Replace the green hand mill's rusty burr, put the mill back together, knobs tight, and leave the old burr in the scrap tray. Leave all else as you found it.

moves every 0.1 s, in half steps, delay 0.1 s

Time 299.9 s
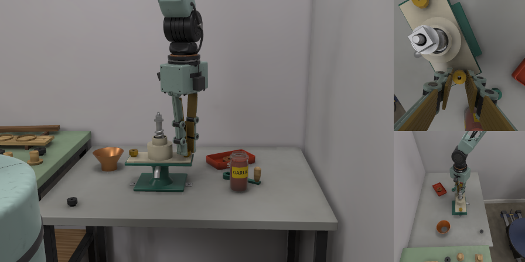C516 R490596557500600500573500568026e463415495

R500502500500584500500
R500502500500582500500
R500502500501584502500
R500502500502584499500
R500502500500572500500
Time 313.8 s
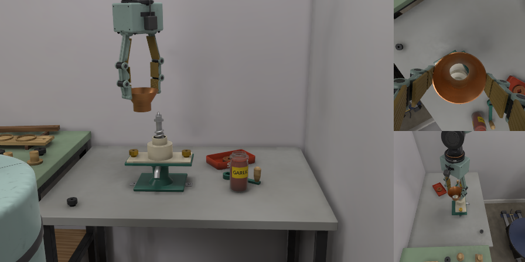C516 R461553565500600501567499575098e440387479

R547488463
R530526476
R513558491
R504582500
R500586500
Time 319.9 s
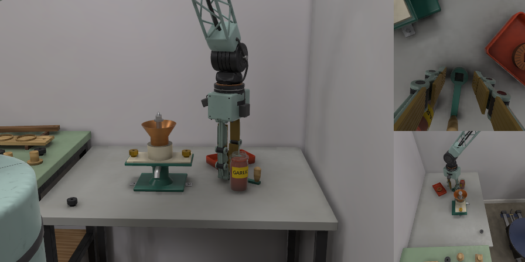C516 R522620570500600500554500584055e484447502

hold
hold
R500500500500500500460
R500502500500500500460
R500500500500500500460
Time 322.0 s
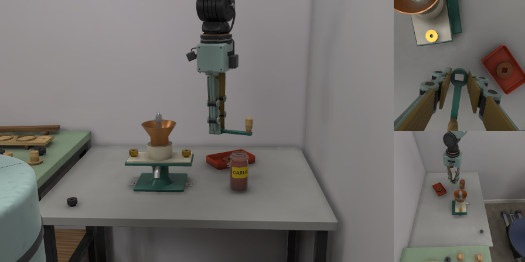C516 R509579567501600501529498596033e468410489

R408436483497476502500
R403446482497476502500
R399452479497476502500
R402458480497478502500
R407466481498482504500
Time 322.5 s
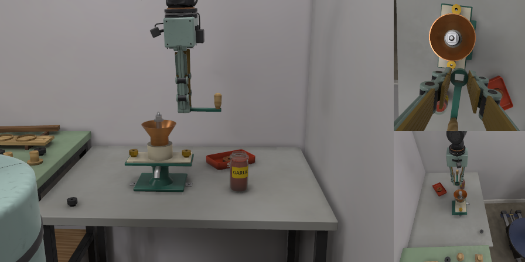C516 R483563561502600501507499600033e451394482

R429488486498490504500
R454510491498496504500
R477528498
R493532497
R500520500
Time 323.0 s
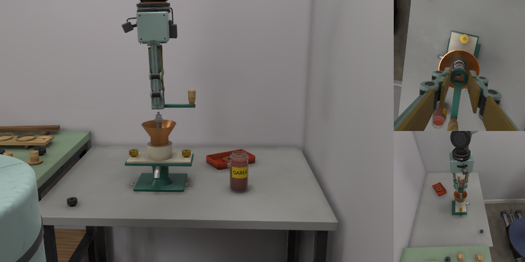C516 R470565559500600500500500600033e446393483

R500508500500500500500
R500500500
hold
hold
R500502500
R501506502
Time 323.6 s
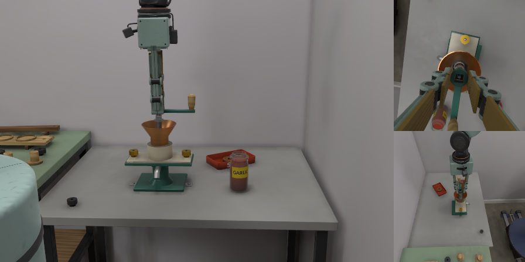C516 R470566559500600500500500600033e446393484

R501510502
R502510499
hold
hold
hold
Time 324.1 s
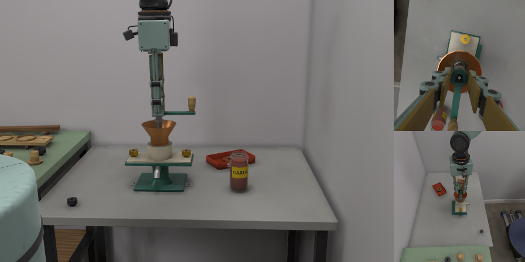C516 R470568559500600500500500600033e446394484

hold
R498504501
R500510500
R500512500
R500510500
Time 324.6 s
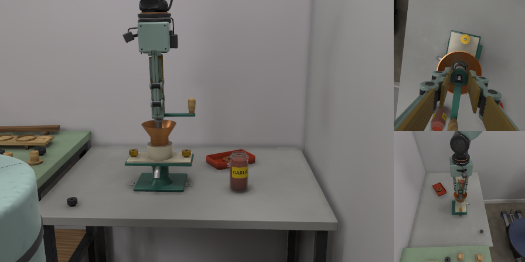C516 R470569559500600500500500600033e446395485

R500506500
hold
hold
hold
R501502502
hold
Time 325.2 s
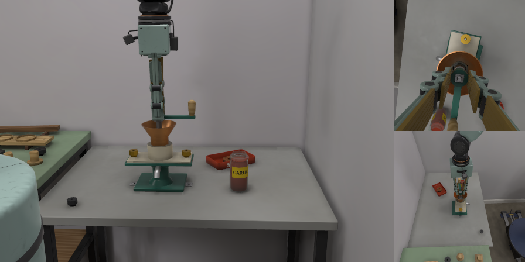C516 R470570559500600500500500600033e447396486

R500502500
hold
hold
R500502500500500500515
hold
hold
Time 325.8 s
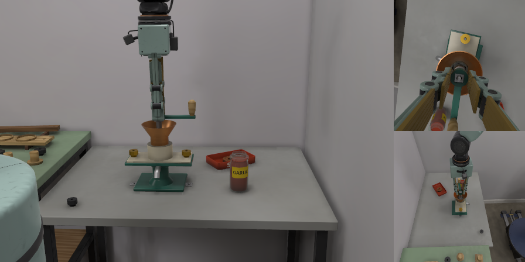C516 R470570559500600500500500600033e447396486

hold
hold
R500500500
R500498500
R500486500
R500468500
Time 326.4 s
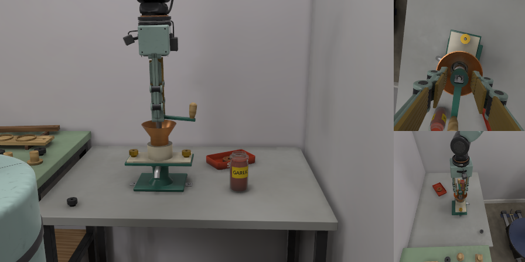C516 R470570559500600500500500600048e446395485

R497442499500498500500
R492426495500492500500
R477438486500484500500
R463466479498476501500
R456496476498468501500
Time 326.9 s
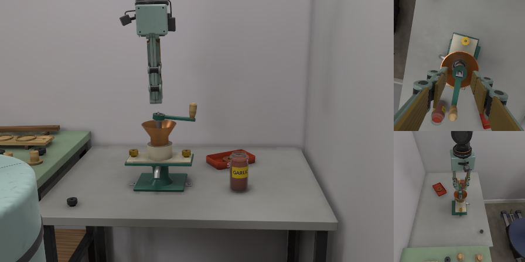C516 R467555557500600501492499600048e442385477

R456514476498462501500
R460524478498462501500
R463528479498462501500
R464530478498462501500
R467530481500462500500
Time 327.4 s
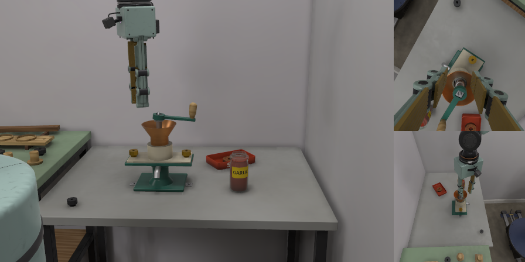C516 R455561550500600500455500589048e437385477

R467532481500464500500
R467534481498464501500
R467534481498462501500
R468534483498462501500
R468532480500462500500
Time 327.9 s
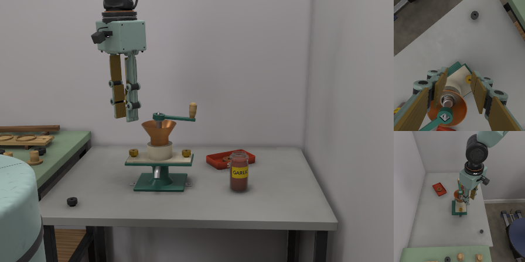C516 R447569545501600500429500571048e432387481

R468534480500462500500
R467534481499464503500
R468534483499464503500
R468532480500462500500
R467532481500462500500
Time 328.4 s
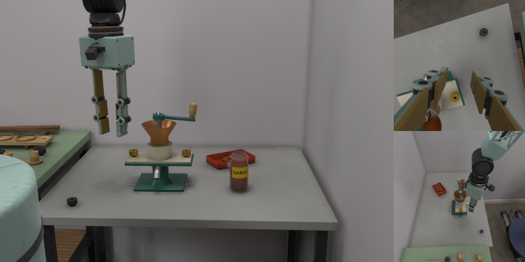C516 R439578540500600500409500542048e428390485

R467534481500462500500
R469534482498464501500
R468532483499464503500
R467534481501462502500
R468536480500462500500
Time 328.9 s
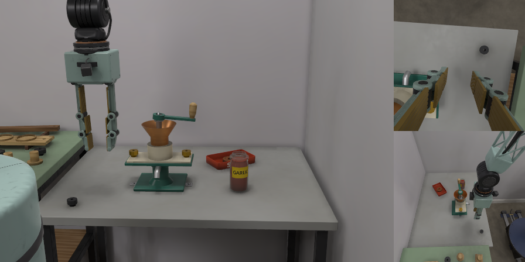C516 R430587535500600500400500507048e423394489

R469534482500462500500
R468534483498462501500
R468534483500464500500
R469536482500464500500
R468540480501464502500
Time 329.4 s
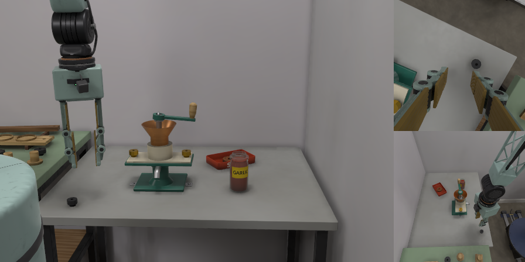C516 R421597530501600500404501472048e417400495

R464548480499466503500
R463556479498470501500
R471548485500482500500
R485536491
R495518496501498502500
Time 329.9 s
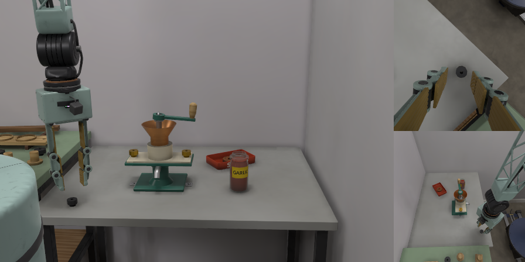C516 R413609525501600500414501449048e412410502

hold
hold
hold
R501510502500502500500
R501520502
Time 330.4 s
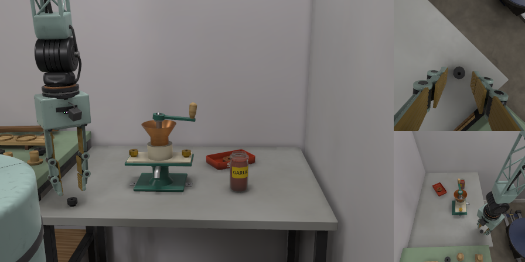C516 R413611525500600500414500448048e412411503

R500534500
R500538500500502500500
R500534500
R500522500
hold
